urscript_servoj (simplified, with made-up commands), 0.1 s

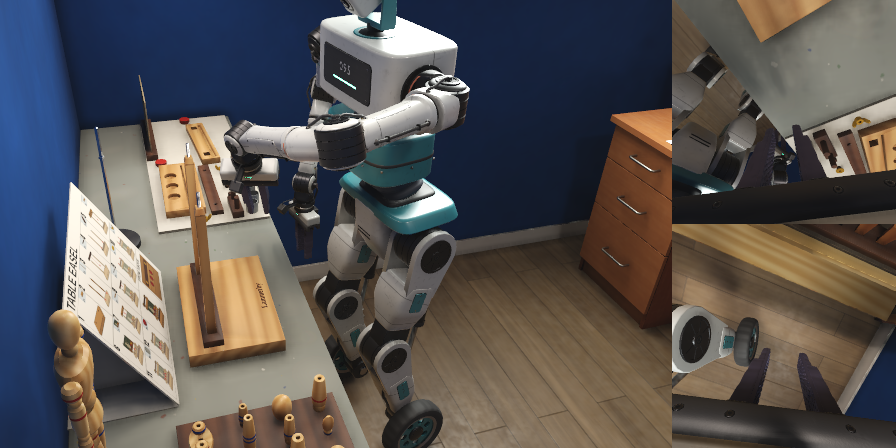R joints -30 41 -36 84 -164 36 -141, 71 -340 486, 0 0 -100, 0 -100 0, 42. L joints 92 18 -108 97 -68 59 -53, 359 -42 896, -26 -32 -91, 83 -56 -5, 27. Torso joints 391. Base. Camera 913 1221 1728, -44 -72 -54, -86 51 3
right: servoj([-0.5255, 0.7210, -0.6346, 1.4587, -2.8571, 0.6266, -2.4648])
right: rq_move(170)
left: servoj([1.6056, 0.3066, -1.8776, 1.6890, -1.1932, 1.0292, -0.9328])
left: rq_move(201)
set_torso([0.391])
set_base([0.000, 0.000, 0.0000])

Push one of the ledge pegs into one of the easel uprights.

right: servoj([-0.5090, 0.7054, -0.6432, 1.4233, -2.8535, 0.6112, -2.4753])
left: servoj([1.5204, 0.1798, -1.8265, 1.5198, -1.1425, 1.0347, -1.0557])
set_torso([0.398])
set_base([0.000, 0.000, 0.0002])
